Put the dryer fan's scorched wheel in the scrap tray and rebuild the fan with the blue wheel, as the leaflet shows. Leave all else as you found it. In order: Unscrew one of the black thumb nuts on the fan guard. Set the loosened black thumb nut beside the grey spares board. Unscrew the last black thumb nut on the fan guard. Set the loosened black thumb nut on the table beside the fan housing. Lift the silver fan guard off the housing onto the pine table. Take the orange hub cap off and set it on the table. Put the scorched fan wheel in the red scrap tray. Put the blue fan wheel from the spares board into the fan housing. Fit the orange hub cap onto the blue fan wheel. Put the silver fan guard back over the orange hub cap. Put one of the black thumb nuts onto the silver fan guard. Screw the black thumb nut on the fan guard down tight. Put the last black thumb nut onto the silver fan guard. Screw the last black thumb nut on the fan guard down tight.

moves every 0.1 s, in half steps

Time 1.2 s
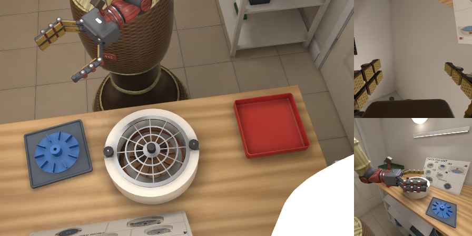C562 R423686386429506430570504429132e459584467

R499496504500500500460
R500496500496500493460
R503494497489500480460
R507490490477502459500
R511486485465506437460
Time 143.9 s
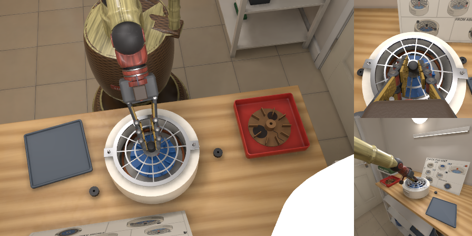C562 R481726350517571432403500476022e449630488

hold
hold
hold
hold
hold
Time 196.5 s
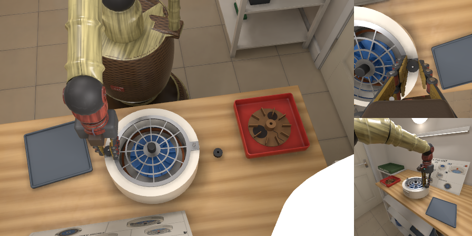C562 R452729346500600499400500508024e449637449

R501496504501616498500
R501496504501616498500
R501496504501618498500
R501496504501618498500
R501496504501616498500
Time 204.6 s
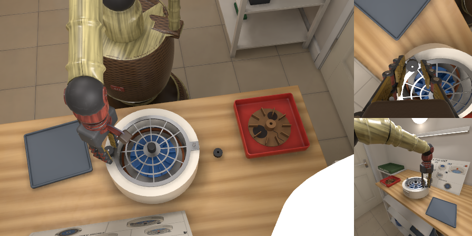C562 R453730346500600500546500589036e449637448

R498496501500410500500
R499496502500388500500
R499498502500384500500
R499496504500384500500
R499496504500384500500
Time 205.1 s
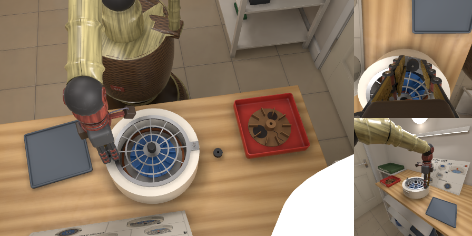C562 R453729346500600500456500590036e449637448

R499496502500384500500
R498496501500384500500
R498496501498384499500
R497496503498384499500
R499496504499384502500
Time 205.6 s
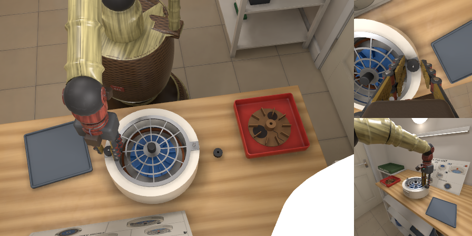C562 R453729346501600500400501507036e448637448

R499498502499384502500
R499498502500384500500
R499498504500384500500
R497496503500384500500
R499496502500384500500
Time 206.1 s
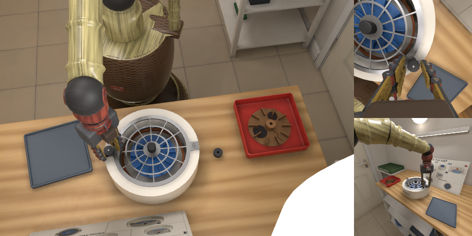C562 R453729346500600500444500417036e449637448

R499496502500384500500
R499496502498384499500
R499496504498384499500
R497496503500384500500
R499496502500384500500
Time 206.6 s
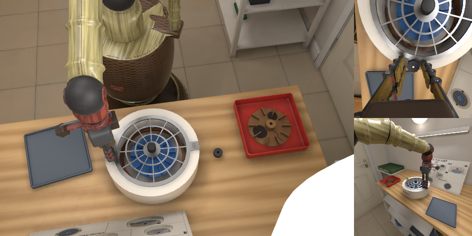C562 R453729346500600500543500410036e449637448

R499496502500384500500
R499496504498386499500
R499496504498394499483
R497496503500432500500
R498498501500472500500
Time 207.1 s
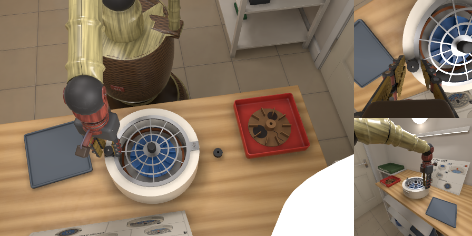C562 R453729346500600500598500479035e449637448

R499498502500494500500
hold
hold
hold
R499496504500500500492
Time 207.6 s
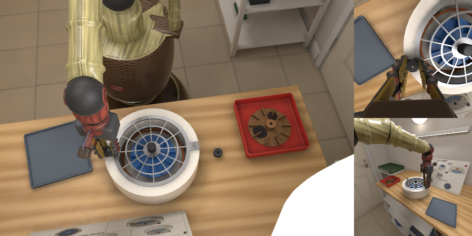C562 R453730346500600500598500481025e449637448

hold
hold
R499496504500546500500
R499496504500592500500
R497496503500614500504
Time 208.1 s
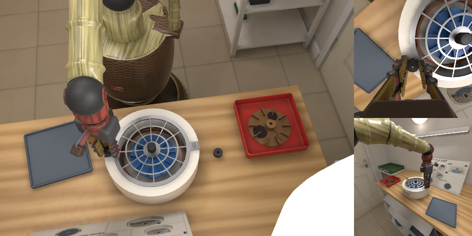C562 R453730346500600500588500453024e449637448

R499496504500616500500
R499496504500618500500
R499496504500618500500
R499496504500618500500
R498496506500618500500
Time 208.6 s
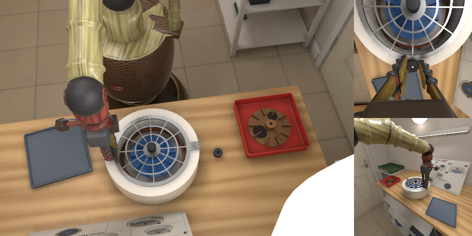C562 R453730346500600500504500400024e449637448

R498496506500618500500
R498496506500618500500
R498496506501618498500
R500496506501618498500
R501496504500618500500
